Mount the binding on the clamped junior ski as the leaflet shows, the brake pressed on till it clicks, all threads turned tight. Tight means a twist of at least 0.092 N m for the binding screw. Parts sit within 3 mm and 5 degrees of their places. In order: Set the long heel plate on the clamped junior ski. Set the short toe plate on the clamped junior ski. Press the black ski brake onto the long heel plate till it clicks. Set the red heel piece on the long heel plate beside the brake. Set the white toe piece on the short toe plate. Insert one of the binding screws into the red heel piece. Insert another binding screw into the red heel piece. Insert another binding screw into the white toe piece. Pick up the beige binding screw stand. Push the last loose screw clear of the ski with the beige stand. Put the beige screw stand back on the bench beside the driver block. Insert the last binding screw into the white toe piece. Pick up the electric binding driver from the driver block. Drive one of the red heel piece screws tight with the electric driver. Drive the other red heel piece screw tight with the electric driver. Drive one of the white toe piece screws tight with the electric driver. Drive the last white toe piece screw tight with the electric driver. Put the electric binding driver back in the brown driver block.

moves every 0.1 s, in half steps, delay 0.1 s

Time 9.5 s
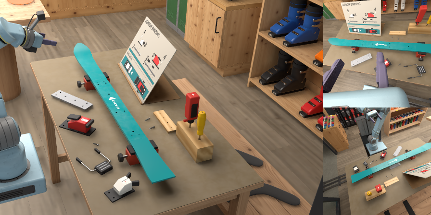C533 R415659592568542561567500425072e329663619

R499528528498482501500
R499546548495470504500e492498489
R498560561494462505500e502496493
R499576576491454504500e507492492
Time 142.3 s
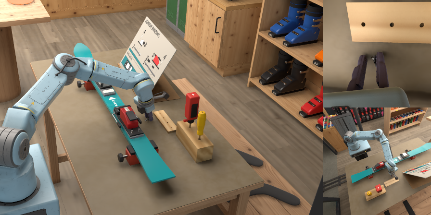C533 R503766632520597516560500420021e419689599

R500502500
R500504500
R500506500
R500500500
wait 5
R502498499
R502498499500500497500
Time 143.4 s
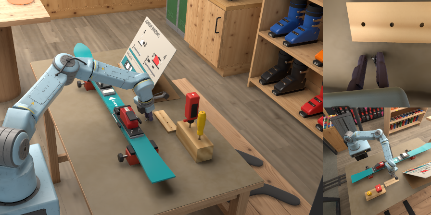C533 R503766632520597515560500420021e419689599

hold
hold
hold
R498500501500500500479
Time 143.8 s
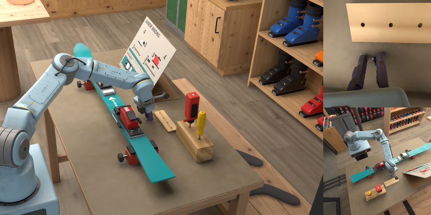C533 R503766631521596516560500420021e419689599

R498502501
hold
hold
hold
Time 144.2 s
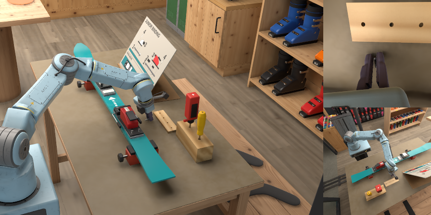C533 R503766632521596516560500420008e419689599

hold
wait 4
R500500497
hold
hold
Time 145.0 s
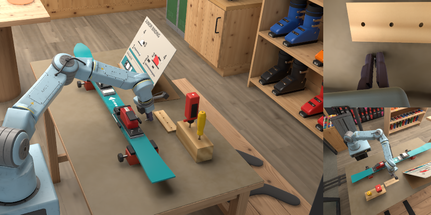C533 R503766631521596516560500420008e419689599

hold
R500488500
R500472500
R500454500
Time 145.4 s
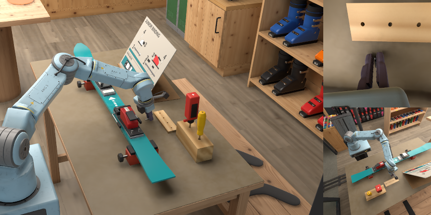C533 R503763631521596516560500420008e418688599

R500442500
R500438500
R500442500
R500454500
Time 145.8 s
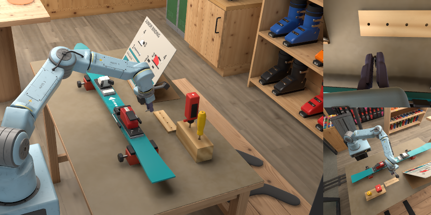C533 R503750631521596516560500420008e417680598

R502468499
R502482499
hold
hold
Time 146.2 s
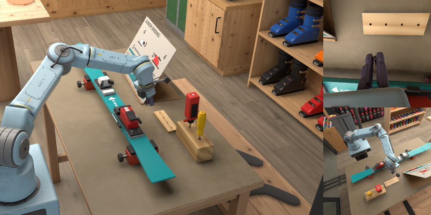C533 R503746631521596516560500420008e417678597

B500501500
B500507500
B500519500
B500534500
B500545500
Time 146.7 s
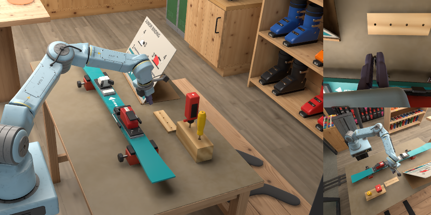C533 R500746638521596516560500420008e414678604

B500553500
B500558500
B500560500
B500558501
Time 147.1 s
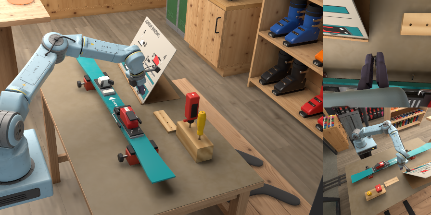C533 R489746660521596516560500420008e403678626

B500551501
B500541500
B500529500
B500515500
